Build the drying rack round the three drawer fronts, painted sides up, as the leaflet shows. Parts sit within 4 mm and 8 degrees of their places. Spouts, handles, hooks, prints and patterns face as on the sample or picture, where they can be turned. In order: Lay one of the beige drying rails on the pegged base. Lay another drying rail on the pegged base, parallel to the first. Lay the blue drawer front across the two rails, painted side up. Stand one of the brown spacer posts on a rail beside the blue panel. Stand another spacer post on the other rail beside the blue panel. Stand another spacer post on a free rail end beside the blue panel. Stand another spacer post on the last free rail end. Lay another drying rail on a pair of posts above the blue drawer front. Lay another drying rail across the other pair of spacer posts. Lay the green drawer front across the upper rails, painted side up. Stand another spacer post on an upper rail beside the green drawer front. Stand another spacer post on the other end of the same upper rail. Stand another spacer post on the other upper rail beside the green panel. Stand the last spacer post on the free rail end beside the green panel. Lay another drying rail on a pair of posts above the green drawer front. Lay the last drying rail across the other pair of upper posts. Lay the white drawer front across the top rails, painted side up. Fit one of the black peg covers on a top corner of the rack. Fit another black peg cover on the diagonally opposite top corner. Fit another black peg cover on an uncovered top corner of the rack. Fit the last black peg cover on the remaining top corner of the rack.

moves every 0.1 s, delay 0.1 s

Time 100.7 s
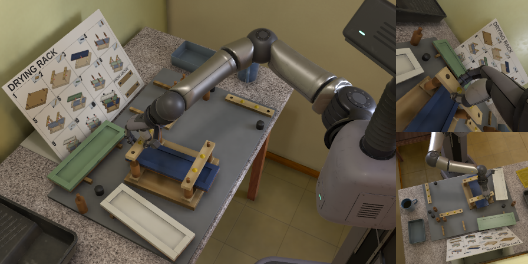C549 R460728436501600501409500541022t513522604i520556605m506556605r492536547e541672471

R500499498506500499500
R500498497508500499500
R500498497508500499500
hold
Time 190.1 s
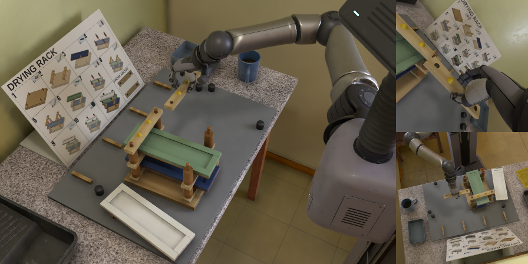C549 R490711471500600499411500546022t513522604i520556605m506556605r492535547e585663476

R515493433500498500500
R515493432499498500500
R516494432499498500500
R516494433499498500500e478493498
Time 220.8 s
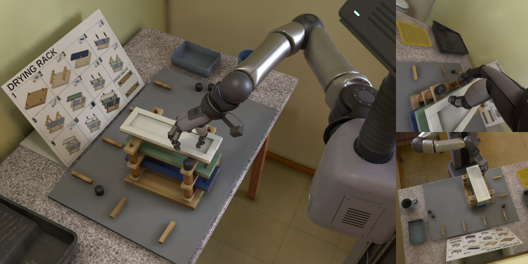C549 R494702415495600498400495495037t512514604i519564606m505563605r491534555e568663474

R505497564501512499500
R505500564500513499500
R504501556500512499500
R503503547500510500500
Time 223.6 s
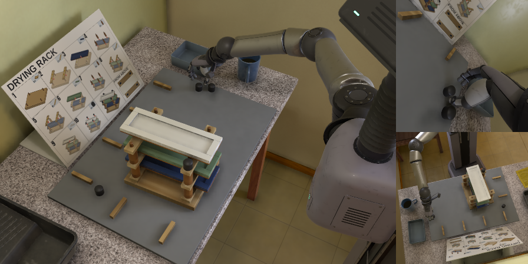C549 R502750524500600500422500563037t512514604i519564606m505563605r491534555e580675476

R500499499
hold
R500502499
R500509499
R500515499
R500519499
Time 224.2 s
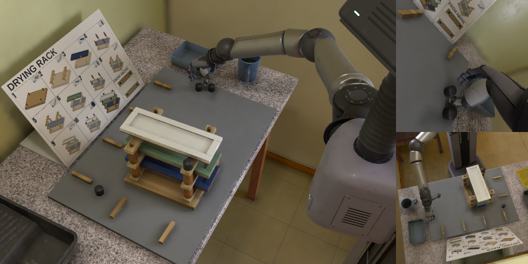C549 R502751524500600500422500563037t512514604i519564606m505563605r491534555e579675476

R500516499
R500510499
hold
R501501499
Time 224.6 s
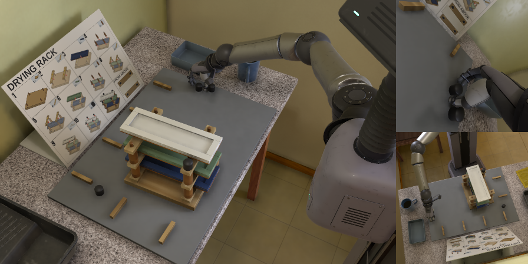C549 R502756524500600500422500563037t512514604i519564606m505563605r491534555e577677475

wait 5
R501498499
hold
hold
hold
Rt500504500i501495499m501496500
Rt500505500i501494499m501495500
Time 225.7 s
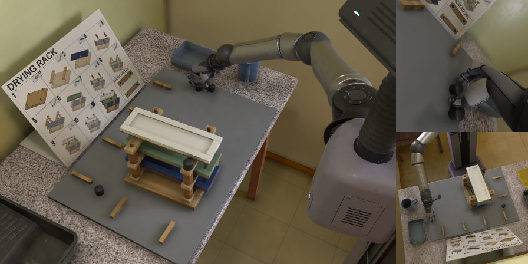C549 R502756524500600500422500563037t512514604i519564606m505563605r491534555e577677475

Rt500505500i500495500
Rt500504500i500496500m500495500
Rt500504500i500496500m500495500
Rt500504500i500495500m500495500
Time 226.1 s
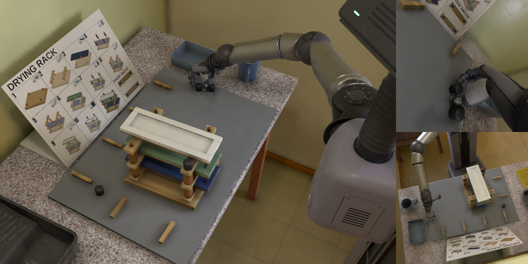C549 R502756524500600500422500563026t512520604i520558605m506558605r491534555e577677475

Rt500504500i500496500m500495500
Rt500499500i500495500m499500500
Rt501509498i499497499m499497498
Rt502518495i499494498m499493497r500500498
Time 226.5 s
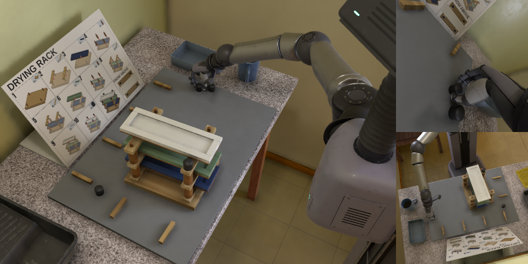C549 R502756524500600500422500563021t512521605i520554606m505554606r491534555e577677475

R500498498t503526491i498491496m500489495
R500491498t502523492i498489496m500490496r500500497
R499481495t502522492i498487496m500489496
R494469485500499500500r500500498
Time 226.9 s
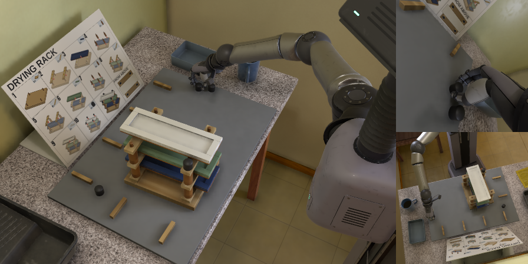C549 R502756524500600500422500562017t513525604i520554605m505553605r491534553e577677475

R488460472500497500500r500500498
R482456459500496500500
R477457450500495500500r500501498
R475459445500494500500e507493500
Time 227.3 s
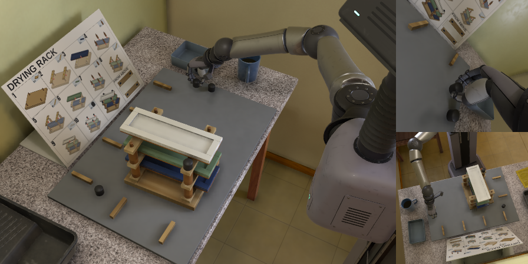C549 R499745518500600500421500561016t513524604i520554605m505553605r491534550e581672476

R474461443501494501500r500501498
R474461442501494501500
R473461441501494501500
R473461441500494500500r500501499
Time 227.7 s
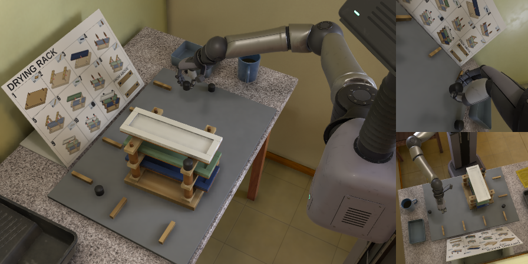C549 R491732500499600501417499556016t513524604i520554605m505553605r491535548e583670476

R473461441500494500500
R474461442500494500500
R474462442500494501500
R474463442500494501500e471491495
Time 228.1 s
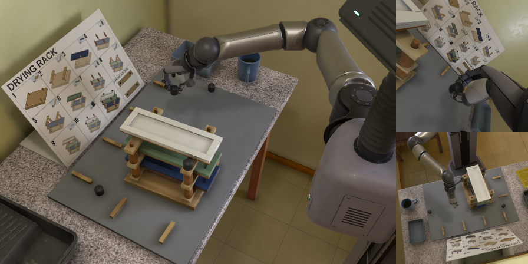C549 R482720481499600501413498550016t513524604i520554605m505553605r491536547e577667476

R474465444500494501500e470493494
R478473451500494500500
R483484460500495500500
R489498474
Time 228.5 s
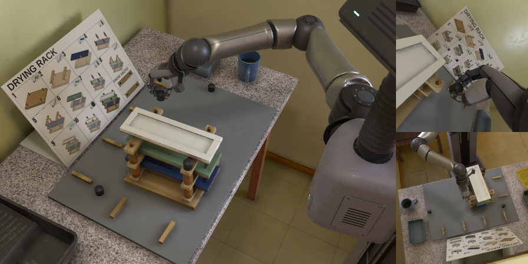C549 R473709464498600501410497544016t513524604i520554605m505553605r491536547e568664474

R494508486
R498510494
R500507498
hold
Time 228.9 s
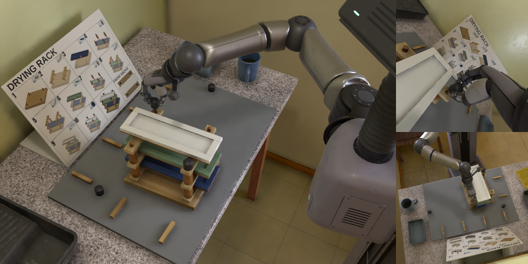C549 R470710458498600501409498542016t513524604i520554605m505553605r491536547e564664473

hold
hold
R501502500500500501500
R501504500
R501506500
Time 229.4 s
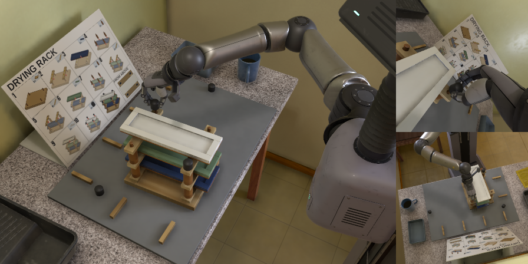C549 R470711458498600501409497542016t513524604i520554605m505553605r491536547e564665473

R501507499500500501500
R501508499
R500509499
R500510499
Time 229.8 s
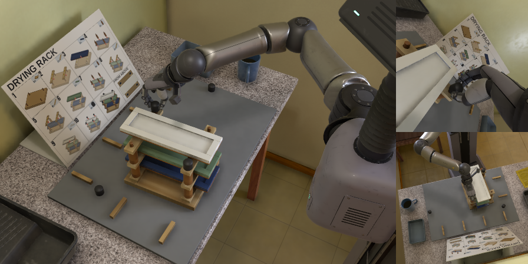C549 R471713458497600501409496542016t513524604i520554605m505553605r491536547e565665473

R500510499
R500509499
R500508499
hold
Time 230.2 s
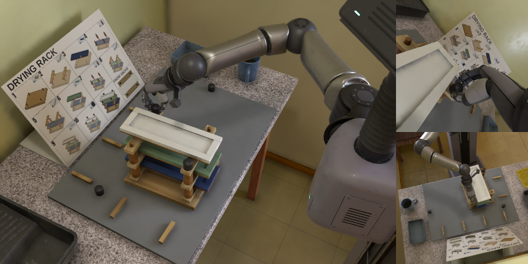C549 R471716458496600501409496542016t513524604i520554605m505553605r491536547e565666473

R500504499
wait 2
R500503499t501511497i499494498m500494498
R500502499t501500500i500499500m500499500
Rt500499500i500502500m500501500
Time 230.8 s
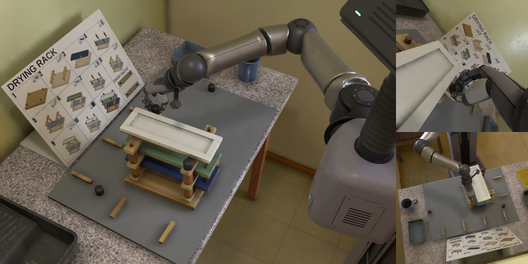C549 R471716458496600501409496542016t512524604i520554605m505553605r491536547e565666473

Rt500498500i500503500m500503500
Rt500497500i500504500m500504500
R500498498t500493500i500507500m500509500r500499502
R500490498t500493500i500507500m500508500r500499504
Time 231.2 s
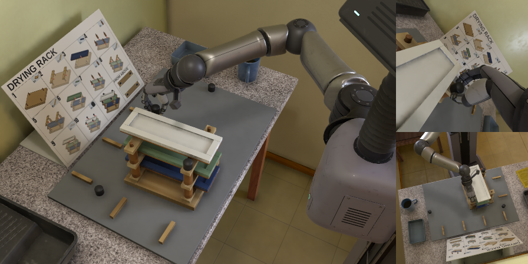C549 R471717458497600501409496542023t512521604i520557605m505556605r491536547e565666473

R500481499r500498505
R501471500r500499505
R502467502m500501500r500499504
R506473507
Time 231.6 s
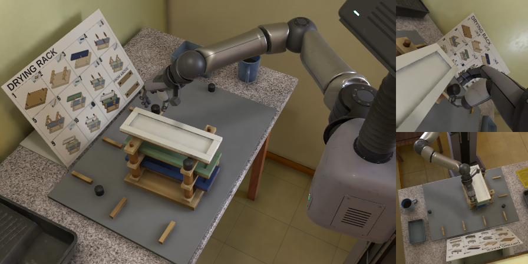C549 R471713458496600501409496542036t512515604i520564605m505563605r491534553e565665473

R510485513
R514499520500499499500e518504505
R518509527e524508506
R524519536500498499500
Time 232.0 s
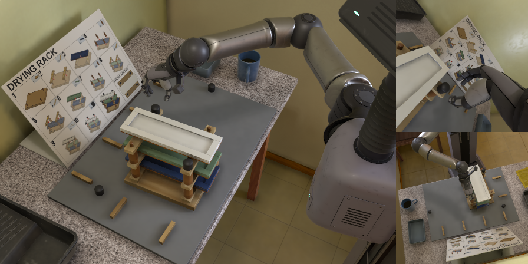C549 R473707462497600501409497542037t512514604i520564605m505564605r491533555e568663474

R529525544
R533529550500498499500
R534531552500498499500
R535531553500497499500
